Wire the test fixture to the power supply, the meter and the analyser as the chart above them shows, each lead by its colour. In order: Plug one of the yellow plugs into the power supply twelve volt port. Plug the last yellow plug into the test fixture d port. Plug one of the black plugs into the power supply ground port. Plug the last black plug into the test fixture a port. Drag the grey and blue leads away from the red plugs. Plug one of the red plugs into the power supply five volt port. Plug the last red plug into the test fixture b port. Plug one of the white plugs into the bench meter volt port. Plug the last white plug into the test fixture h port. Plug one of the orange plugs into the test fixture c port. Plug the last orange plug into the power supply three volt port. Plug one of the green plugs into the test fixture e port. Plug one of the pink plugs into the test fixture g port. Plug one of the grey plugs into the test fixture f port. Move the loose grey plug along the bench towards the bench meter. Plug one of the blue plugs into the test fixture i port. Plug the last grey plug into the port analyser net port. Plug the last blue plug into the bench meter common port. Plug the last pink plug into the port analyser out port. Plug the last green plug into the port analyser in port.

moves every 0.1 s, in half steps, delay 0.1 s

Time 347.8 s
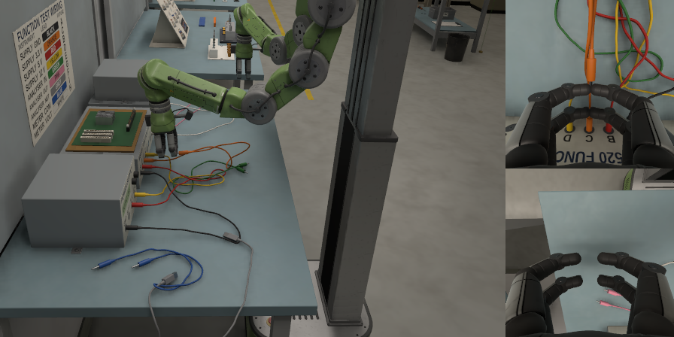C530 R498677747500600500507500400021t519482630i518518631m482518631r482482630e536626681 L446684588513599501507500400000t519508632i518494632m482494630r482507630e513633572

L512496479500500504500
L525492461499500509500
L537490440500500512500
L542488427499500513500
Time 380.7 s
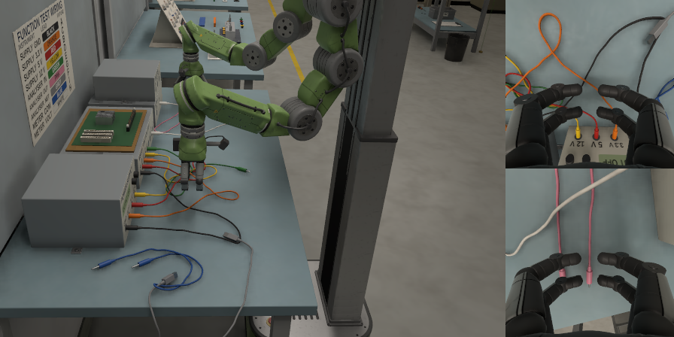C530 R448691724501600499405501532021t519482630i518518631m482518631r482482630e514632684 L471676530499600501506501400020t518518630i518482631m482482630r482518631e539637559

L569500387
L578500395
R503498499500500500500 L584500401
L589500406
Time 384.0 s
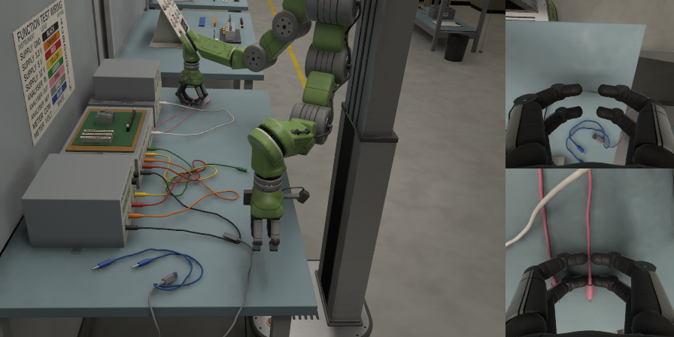C530 R448699725500600500406500534001t519491631i518508631m482510631r482490631e514633684 L515676475500600500506500400020t518518630i518482631m482482630r482518631e544633544

Rt500504500i500495500
Rt500504500i500495500
Rt500503497i500494496m500494497r500506497
Rt500511492i500482487m500482489r500518489
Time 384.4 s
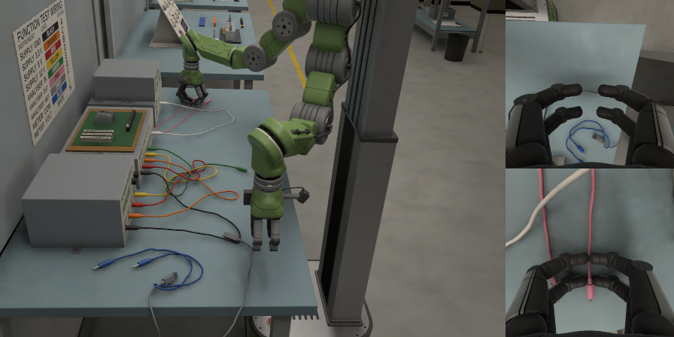C530 R448698725499600500406499534000t519492631i518507631m482511630r482489630e514633684 L515676475500600500506500400020t518518630i518482631m482482630r482518631e544633544

Rt500518485i500472476m500473479r500527479
Rt500520484i500471474m500472477r500528477
Rm500473478
R504502500i500471474r500527478
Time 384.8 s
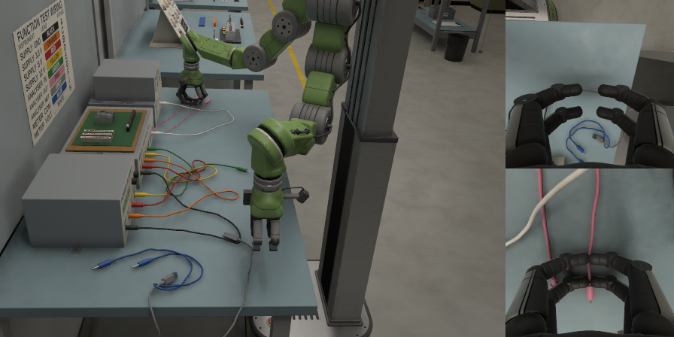C530 R448699725500600500406500534000t519493629i518506630m482507628r482492628e514633684 L515676475500600500506500400020t518518630i518482631m482482630r482518631e544633544

R503500499
R503498499
R503496499
Rt500517487i500474479m500477483r500524483
R502494501t500514491i500478485m500481488r500519488
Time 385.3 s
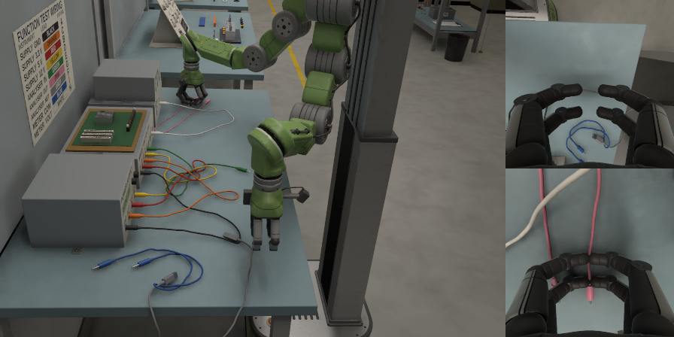C530 R448699725500600500406500534000t519493630i518506630m482507628r482492628e514633684 L515676475500600500506500400020t518518630i518482631m482482630r482518631e544633544

R502484501t500510493i500483489m500486492r500514492
R502472501t499510494i500484490m500487493r500513493
R502466501m500487492r500514492
R503466499m500486491
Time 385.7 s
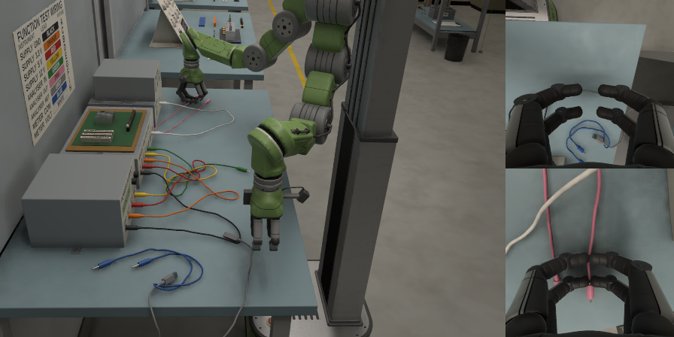C530 R448695725500600500406500534000t519493631i518506631m482508630r482492630e514633684 L515676475500600500506500400020t518518630i518482631m482482630r482518631e544633544

R503478499i500483489
hold
Rt500511493
hold
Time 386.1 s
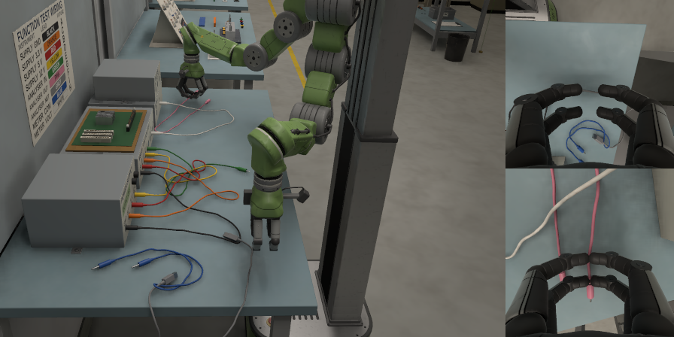C530 R449691724500600500406500534000t518493631i518506631m482508630r482492630e514633684 L515676475500600500506500400020t518518630i518482631m482482630r482518631e544633544

R500496500
R501478494500496500500i500483488
R502456480500490500500r500515491
R506438446498472499500
R509434411499452497500t500513490i500480485m500483488r500518488
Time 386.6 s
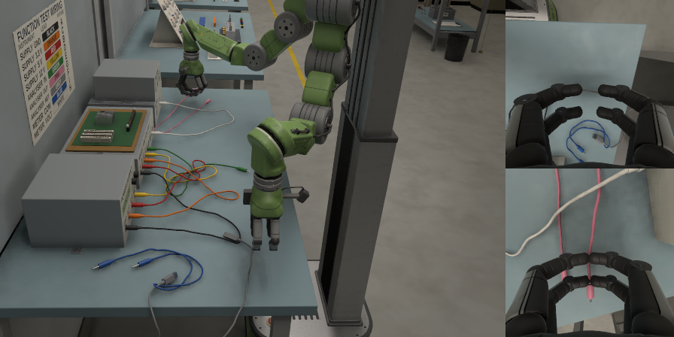C530 R449685722500600500404500529000t518493631i518506631m482508630r482492630e515632681 L515676475500600500506500400020t518518630i518482631m482482630r482518631e544633544

R511450384500438496500t500515489i500477482m500480486r500520486
R512470371499430495500t500517487i500474479m500477483r500523483
R510486365499426495500t500519485i500472476m500475480r500525480
R511496368499424495500t500520483i500470473m500473477r500528477
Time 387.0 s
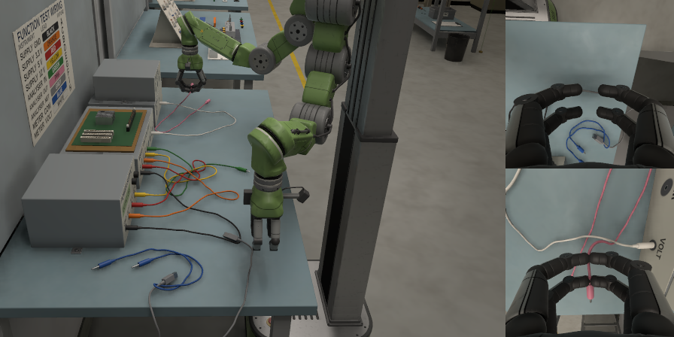C530 R451676698502600501401502485000t518493631i518506631m482507629r482492629e520633671 L515676475500600500506500400020t518518630i518482631m482482630r482518631e544633544

R510500370499424495500t500521482i500469471m500472476r500529476
R512502371499424495500
R511500373500426496500e514488467 Le500502500
R510500374500426496500
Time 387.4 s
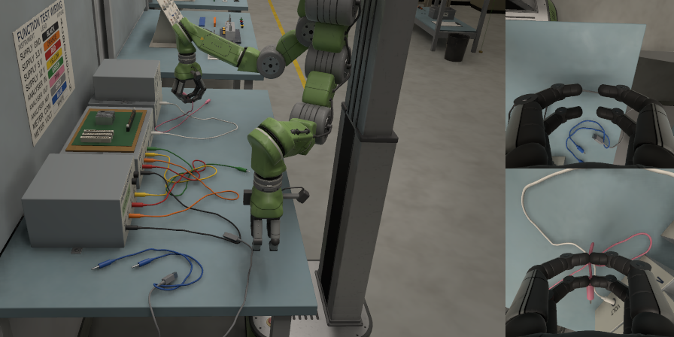C530 R452676670505600503424506436000t518494631i518506631m482507629r482492629e525632663 L515676475500600500506500400020t518518630i518482631m482482630r482518631e544633544

R507500375501426498500
R506504377501426498500m500471476
R506514381501430498500
R503528391501434498500
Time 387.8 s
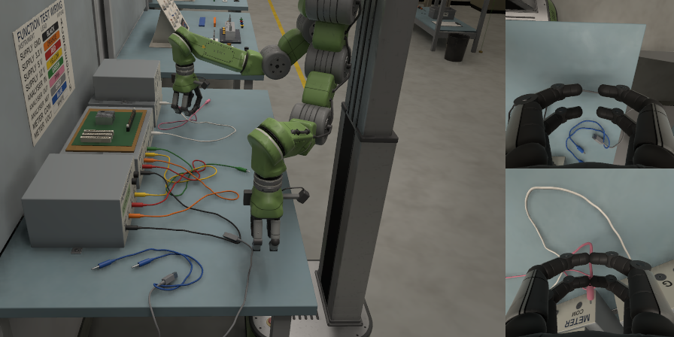C530 R454677645504600508467509406000t518494631i518506631m482507629r482492629e524630657 L515676475500600500506500400020t518518630i518482631m482482630r482518631e544633544

R491544407501444498500
R478554430498456499500
R464546459497476501500
R459530483497490501500
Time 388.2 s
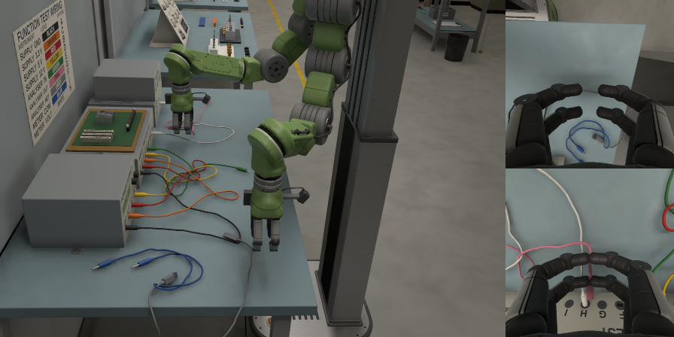C530 R451685628502599511501511401000t518494631i518506631m482507629r482492629e520631652 L515676475500600500506500400020t518518630i518482631m482482630r482518631e544633544

R471514497
hold
Rt500520484i500470474m500473478r500527478
Rt500517487i500474479m500477483r500523483
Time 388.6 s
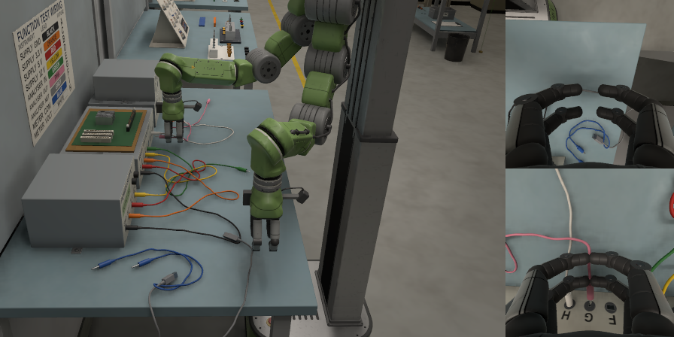C530 R445689625502599510506510401000t518494631i518506631m482507629r482492629e516631649 L515676475500600500506500400020t518518630i518482631m482482630r482518631e544633544

Rt500513490i500479485m500482488r500518488
Rt500511492i500482488m500485491r500515491
R498500503t500509494i500485490m500488493r500513493
R500500504t500507495i500488493m500491495r500509495
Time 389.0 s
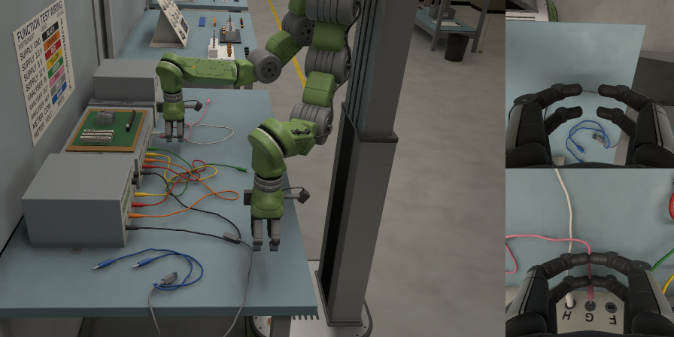C530 R446689625501599510506510401000t519493631i518506632m482507630r482492630e516631650 L515676475500600500506500400020t518518630i518482631m482482630r482518631e544633544

Rt500504497i500492495m500495497r500505497
Rt500505497
Rt500506496i500491494m500493496r500506496
Ri500490494r500507496
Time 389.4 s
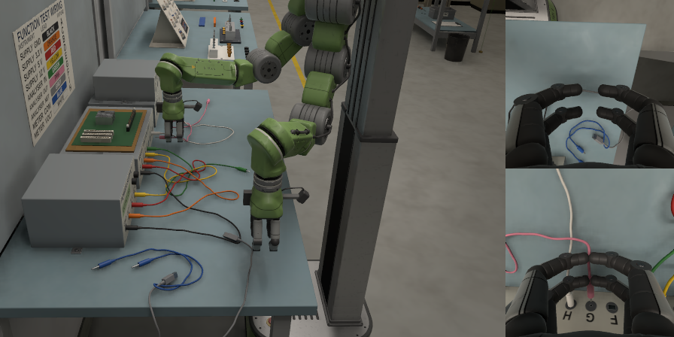C530 R445689626501599510506510401000t519492632i518507632m482508631r482492630e516631650 L515676475500600500506500400020t518518630i518482631m482482630r482518631e544633544

R499500502t500507495i500489493m500492495r500508495
R488502500500502500500t500508495i500488493m500491495r500509495
R479502500501504498500i500488492m500490494r500510494
R477504500i500487492m500489494r500511494
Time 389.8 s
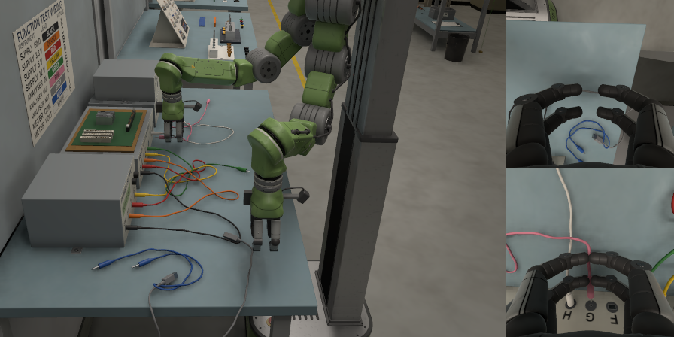C530 R444690625502599510505510401000t519493632i518506632m482508631r482492630e513630649 L515676475500600500506500400020t518518630i518482631m482482630r482518631e544633544

R478504501t500509494i500486491m500489493r500511493
R486502501t500510493i500485490m500488492r500512492
R488496500m500487492r500513492
Rt500511493i500484489r500514492
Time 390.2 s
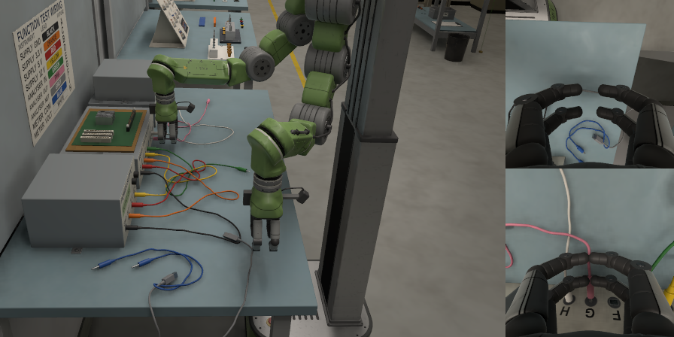C530 R440691625503599511504510401000t519493632i518506632m482508630r482492630e510629648 L515676475500600500506500400020t518518630i518482631m482482630r482518631e544633544

Rt500511492i500483488m500486491r500514491
Rt500512492i500482488m500485490r500515491
Ri500482487m500484490r500516490
Rt500513491i500481486m500483489r500517489
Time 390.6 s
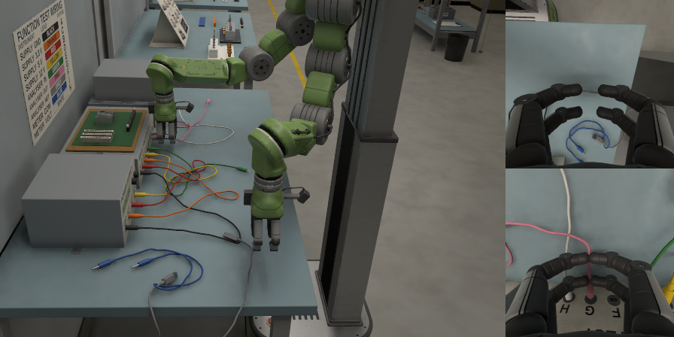C530 R439690625503599511504510401000t519493631i518506632m482508630r482492630e509629648 L515676475500600500506500400020t518518630i518482631m482482630r482518631e544633544

Ri500480486
R496496502498500499500t500513490i500479485m500482488r500518488
R489496503t500514490i500479484m500481487r500519487
R483496502t500514489i500478483m500481486
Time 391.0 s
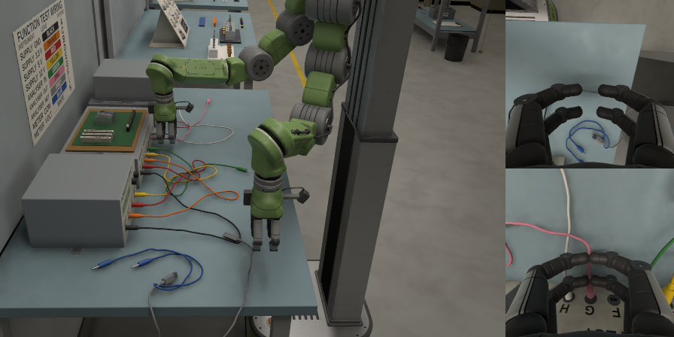C530 R439690625503599510504510401000t519493631i518506632m482508630r482492630e509628648 L515676475500600500506500400020t518518630i518482631m482482630r482518631e544633544

R478494499501500498500t500515489m500480486r500520486
R478492499i500477482m500480485
Rt500516488m500479485r500521485
R490496501i500476481m500478484r500522484
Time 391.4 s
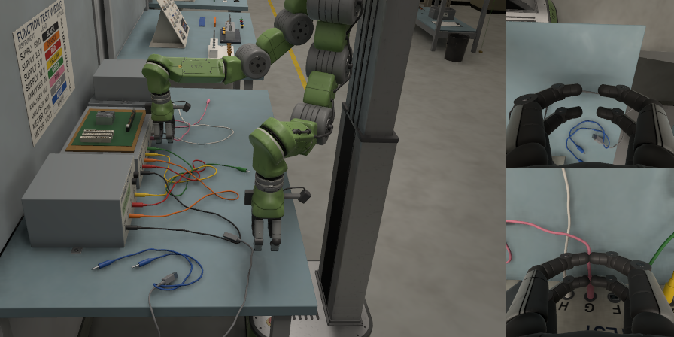C530 R438690625505599511504510401000t519493631i518506632m482508630r482492630e505627647 L516676475499600500506500400020t518518630i518482631m482482630r482518631e544633544

R496494502t500517487i500475480m500478483r500523483
Ri500474479m500477482
R497496501t500517486r500524482
Rt500518486i500473478m500476481r500524481
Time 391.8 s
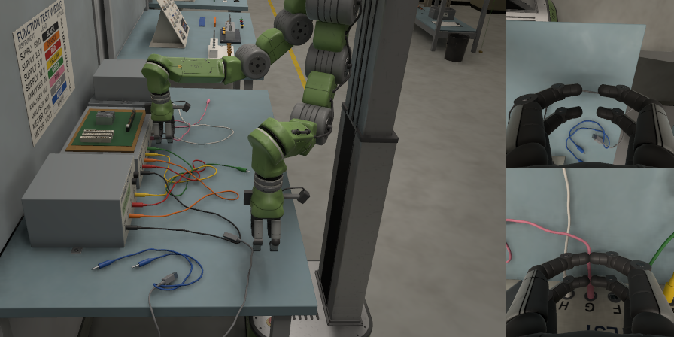C530 R438690625505599510504510401000t519493631i518506632m482508630r482492630e506627647 L515676475500600500506500400020t518518630i518482631m482482630r482518631e544633544

Rt500518485i500473477m500475480r500525480
Rt500519485i500472476 Lm500499500
R499496502t500515487i500476480m500478483r500522483
R501496503t500504493i500490490m500491492r500510492
R510484503499500502500t500492498i500506497m500506499r500495499 L498502512500506500500
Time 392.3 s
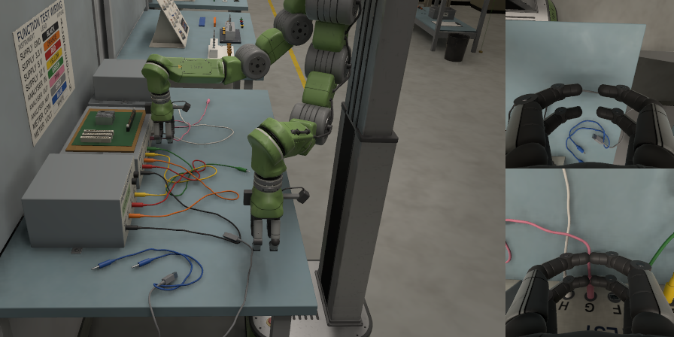C530 R438690625505599510504510401000t519493631i518506632m482508630r482492630e506627647 L515676475500600500506500400020t518518630i518482631m482482630r482518631e544633544

R520468502496500502500t500489499i500512499m500510500r500490500 L490508529500516500500
R548458509491500504500t500489501i500514501m500511500r500489500 L480518555500530500500
R583462524484500507500t500494501i500509502m500507501r500492501 L470526580500542500500
R589472558485500505500t500499501i500503501r500497501 L464534595500550500500
